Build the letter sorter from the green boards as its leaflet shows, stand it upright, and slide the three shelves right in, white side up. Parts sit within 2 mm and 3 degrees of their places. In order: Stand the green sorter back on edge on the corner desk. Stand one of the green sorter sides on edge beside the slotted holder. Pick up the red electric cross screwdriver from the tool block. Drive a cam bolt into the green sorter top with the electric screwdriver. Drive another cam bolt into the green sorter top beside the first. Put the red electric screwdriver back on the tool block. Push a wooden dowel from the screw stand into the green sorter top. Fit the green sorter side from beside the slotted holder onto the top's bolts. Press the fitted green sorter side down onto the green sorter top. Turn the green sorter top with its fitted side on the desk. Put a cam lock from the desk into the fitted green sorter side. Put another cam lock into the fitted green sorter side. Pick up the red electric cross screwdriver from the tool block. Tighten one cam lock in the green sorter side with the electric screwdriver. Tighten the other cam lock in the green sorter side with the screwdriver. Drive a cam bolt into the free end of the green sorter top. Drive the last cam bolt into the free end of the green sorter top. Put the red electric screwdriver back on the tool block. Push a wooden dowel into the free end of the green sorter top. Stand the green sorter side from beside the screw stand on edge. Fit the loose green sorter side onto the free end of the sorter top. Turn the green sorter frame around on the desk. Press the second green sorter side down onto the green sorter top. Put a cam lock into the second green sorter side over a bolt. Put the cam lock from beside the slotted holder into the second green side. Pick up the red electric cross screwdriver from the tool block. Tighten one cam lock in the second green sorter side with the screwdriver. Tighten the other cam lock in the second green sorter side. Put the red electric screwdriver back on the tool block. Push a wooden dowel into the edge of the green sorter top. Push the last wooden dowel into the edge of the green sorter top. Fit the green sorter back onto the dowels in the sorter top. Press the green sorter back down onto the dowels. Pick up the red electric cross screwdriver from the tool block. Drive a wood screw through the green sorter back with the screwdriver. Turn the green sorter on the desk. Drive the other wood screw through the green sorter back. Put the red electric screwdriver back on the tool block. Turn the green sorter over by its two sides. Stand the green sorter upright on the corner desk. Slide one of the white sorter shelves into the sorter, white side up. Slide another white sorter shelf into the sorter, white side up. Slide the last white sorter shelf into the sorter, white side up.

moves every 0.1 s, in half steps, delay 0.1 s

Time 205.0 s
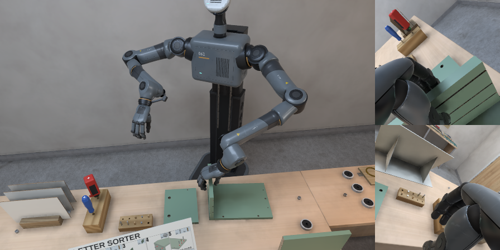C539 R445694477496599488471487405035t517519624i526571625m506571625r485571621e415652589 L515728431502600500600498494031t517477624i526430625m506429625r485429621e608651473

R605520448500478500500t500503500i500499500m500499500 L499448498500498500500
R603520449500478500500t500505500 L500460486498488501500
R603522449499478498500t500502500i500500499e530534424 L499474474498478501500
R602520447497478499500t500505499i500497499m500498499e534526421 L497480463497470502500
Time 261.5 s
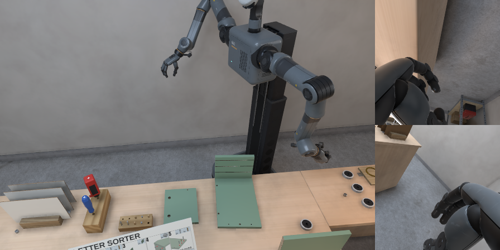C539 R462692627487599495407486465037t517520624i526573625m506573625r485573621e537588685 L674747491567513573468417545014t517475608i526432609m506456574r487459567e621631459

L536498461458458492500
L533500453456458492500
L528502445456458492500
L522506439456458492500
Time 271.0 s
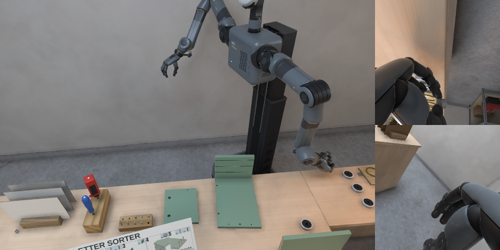C539 R462692627487599495407486465037t517520624i526573625m506573625r485573621e537588685 L675748477584501554473414543002t517468608i525444609m506456563r486458556e618635458

L465502509542544498500
L460502508542544498500
L457502505541544496500
L460502501540544495500
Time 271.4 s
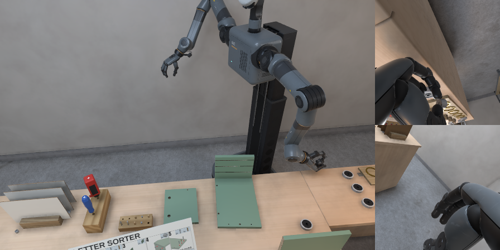C539 R463692627487599495407486465037t517520624i526573625m506573625r485573621e537588685 L667748478597488520484403520002t517468608i525444609m506456563r486458556e614640457

L458502502542546493500
L454502500542546493500
L448500499539546493500
L443500498536546490500e461526500
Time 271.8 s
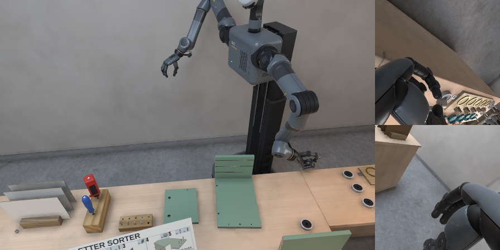C539 R463692627487599495407486465037t517520624i526573625m506573625r485573621e537588685 L656748476596484476482402492002t517468608i525444609m506456563r486458556e608647457

L440502497535548488500
L437502497535548488500
L438500498535548488500e483522504
L430502500534550489500e483526507
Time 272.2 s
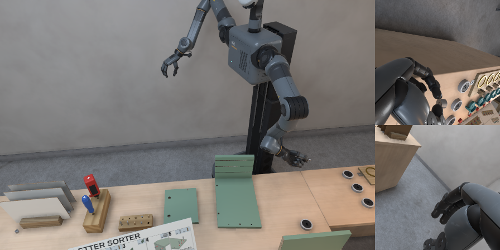C539 R462692627487599495407486465037t517520624i526573625m506573625r485573621e537588685 L642748474579489440467409474002t517468608i525444609m506456563r486458556e601652458

L418506500530550487500e462532509
L405510499528552484500
L399512501526552482500t503491496i499509494m500499500
L395514502526552482500
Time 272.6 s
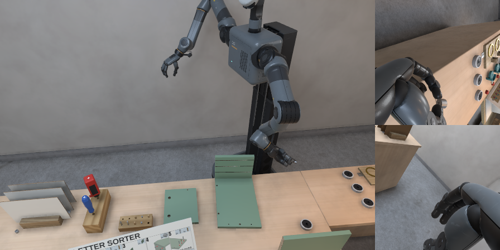C539 R463692627487599495407486465037t517520624i526573625m506573625r485573621e537588685 L622750472549499413447420471002t517468608i525444609m506456563r486458556e591659460

L396512503525552483500
L395512506522552483500
L395514509515548483500
L393516510511544480500e430524533
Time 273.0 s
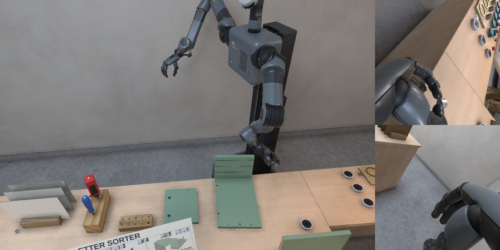C539 R463692627487599495407486465037t517520624i526573625m506573625r485573621e537588685 L598753473513512402427433482002t518469608i525445609m506455563r486458556e578664464

L391514511509544482500
L395514513509544484500
L404512512510540486500
L422510510508532487500
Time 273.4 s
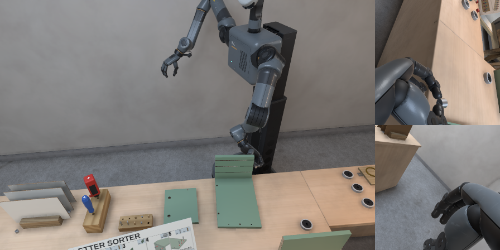C539 R462693627487599495407486465037t517520624i526573625m506573625r485573621e537588685 L573757475482520404417445504002t518469608i525445609m506455563r486458556e565667471

L447508507506522491500
L469504504504514495500
hold
L498500501
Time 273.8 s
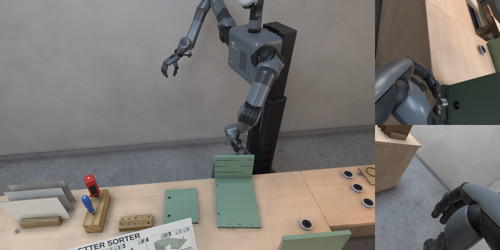C539 R462692627487599495407486465037t517520624i526573625m506573625r485573621e537588685 L562758476470525408415449514002t518469608i525445609m506455563r486458556e561667473

hold
hold
L501502484497506502500
L502504472495508503500
L501504470497506502500
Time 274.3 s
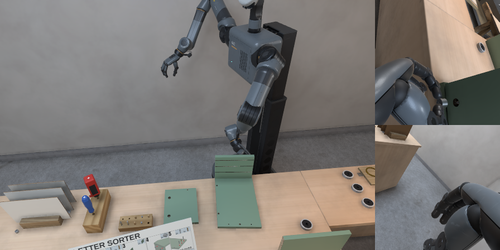C539 R462692627487599495407486465037t517520624i526573625m506573625r485573621e537589685 L562759474467523408416449517002t518469608i525445609m506455563r486458556e562667473

L500502476498504501500
hold
hold
L500500500
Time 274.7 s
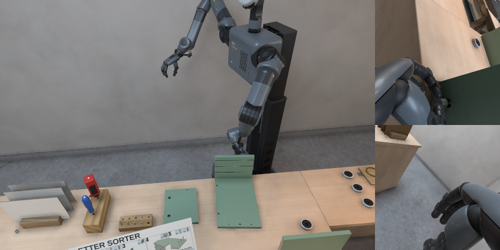C539 R463692627487599495407486465037t517520624i526573625m506573625r485573621e537589685 L562759470465522409417448520002t518469608i525445609m506455563r486458556e562666472

hold
hold
L501500497
L500500493
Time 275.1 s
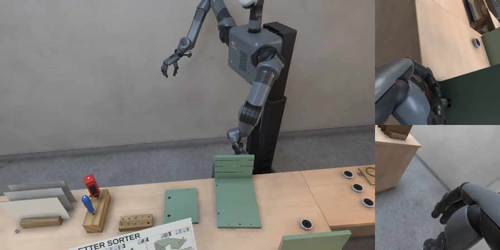C539 R463692627487599495407486465037t517520624i526573625m506573625r485573621e537589685 L562759470465522409417448520002t518469608i525445609m506455563r486458556e562666472

L499500491
L500500493
L501500494
L501500494
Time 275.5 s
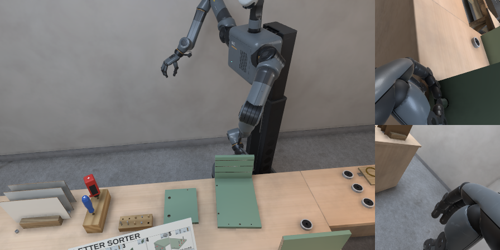C539 R462692627487599495407486465037t517520624i526573625m506573625r485573621e537589685 L562759468465522409417448520002t518469608i525445609m506455563r486458556e563666471

L499498496
L499498496
L499500496
L499500496
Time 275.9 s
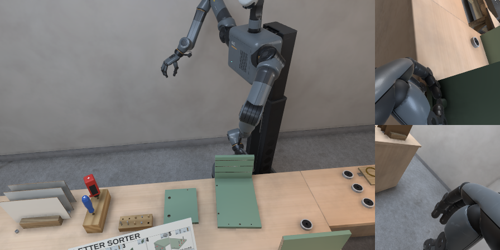C539 R462692627487599495407486465037t517520624i526573625m506573625r485573621e537589685 L562759468465522409417448520002t518469608i525445609m506455563r486458556e563665471

L499500496t501491496i499508496
L499500496
hold
hold
L499500498500496500500
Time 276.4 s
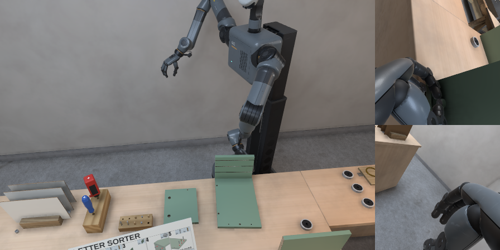C539 R463692627487599495407486465037t517520624i526573625m506573625r485573621e537589685 L562759467465522409417448520002t518469608i525445609m506455563r486458556e563665471

L499498498500492500500
L499498498500490500500
L499500498500492500500
L499500498500496500500
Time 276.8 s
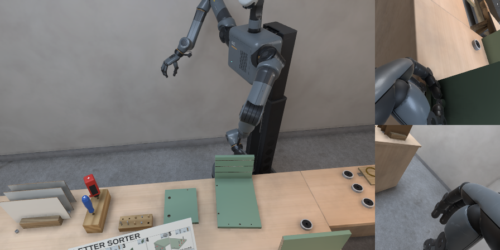C539 R462692627487599495407486465037t517520624i526573625m506573625r485573621e537589685 L562759467470522407416448515002t517469608i525445609m506455563r486458556e563665471

hold
L501500497
hold
L499500496
hold
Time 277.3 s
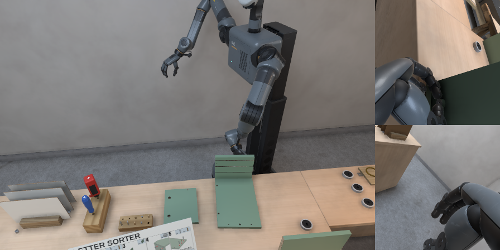C539 R462692627487599495407486465037t517520624i526573625m506573625r485573621e537589685 L562759467471522407416448514002t517469608i525445609m506455563r486458556e563665471

L499500496
hold
hold
hold
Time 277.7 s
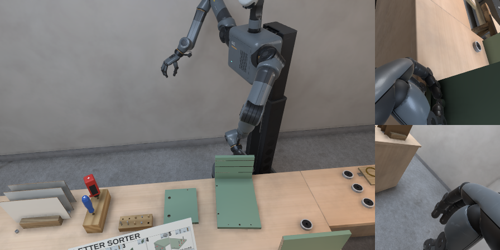C539 R463692627487599495407486465037t517520624i526573625m506573625r485573621e537589685 L562759466471522407416448514002t517469608i525445609m506455563r486458556e563665471

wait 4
L501500497
L499500496
hold
L499500496
hold
L499500496
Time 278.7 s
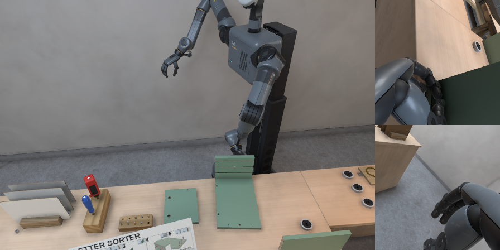C539 R463692627487599495407486465037t517520624i526573625m506573625r485573621e537589685 L562759466471522407416448514002t517469608i525445610m506455563r486458556e563664470

hold
hold
hold
L499500498500494500500
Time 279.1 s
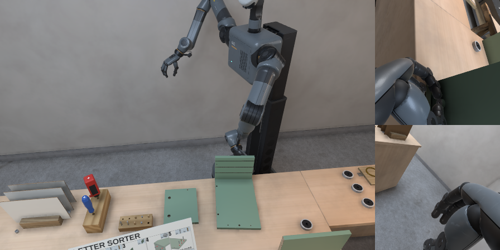C539 R463692627487599495407486465037t517520624i526573625m506573625r485573621e537589685 L562759465471522407416448514002t517468608i525445610m506455563r486458556e563664470

L500500500500488500500
L498500501500486500500
L500500500500486500500
L499500498
